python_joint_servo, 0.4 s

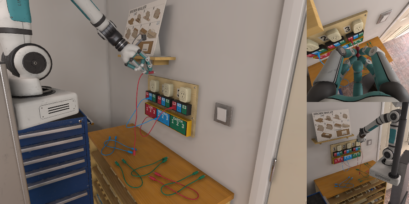R joints 5 -7 137 114 -32 60, 507 -164 498, 47 -53 -71, -82 4 -57, 17, tips 0 -18 147, 17 -6 147, 4 9 144, 12 -17 94, -10 -1 144. Torso joints 942. Camera -250 -697 593, 81 53 -26, 55 -84 2
arm.servo_j([0.094, -0.127, 2.390, 1.986, -0.561, 1.050])
arm.gripper.move(0.017)
arm.move_thumb(0.000, -0.018, 0.147)
arm.move_index(0.017, -0.006, 0.147)
arm.move_middle(0.004, 0.009, 0.144)
arm.move_ring(0.012, -0.017, 0.094)
arm.move_little(-0.010, -0.001, 0.144)
torso.move(0.942)

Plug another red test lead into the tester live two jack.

arm.gripper.move(0.013)
arm.move_index(0.018, -0.006, 0.147)
arm.move_middle(-0.002, 0.003, 0.140)
arm.move_little(-0.003, 0.004, 0.139)
